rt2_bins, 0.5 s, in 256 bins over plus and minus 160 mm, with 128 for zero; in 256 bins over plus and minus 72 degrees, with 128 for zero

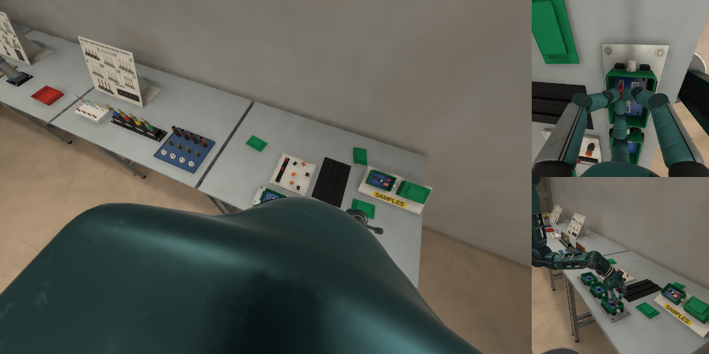R 371 -219 61, 14 -1 -99, -88 46 -13, 4, tips 0 -10 152, 10 6 152, -8 5 152. Base. Camera 85 26 859, 39 19 -90, 43 -90 0

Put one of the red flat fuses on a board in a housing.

0 128 128 125 127 128 128 255 128 128 128 128 128 128 128 129 128 128 128 128
